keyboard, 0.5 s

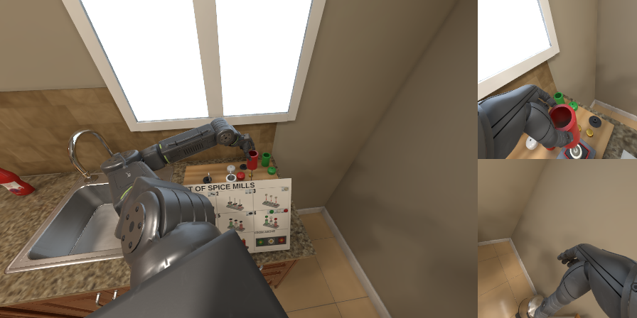R 426 146 -55, 0 100 0, 85 0 53, 81, tips 13 -10 103, 18 89 104, 3 90 105, -11 90 102, -24 88 86. L 55 440 523, 40 91 -14, -34 0 -94, 28, tips 14 -11 104, 13 -66 105, 6 -37 53, -8 -36 47, -18 -35 42. Base. Head 58 42. Camera 1618, 0 67 75, 100 0 0

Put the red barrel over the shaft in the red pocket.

L> f2 x15
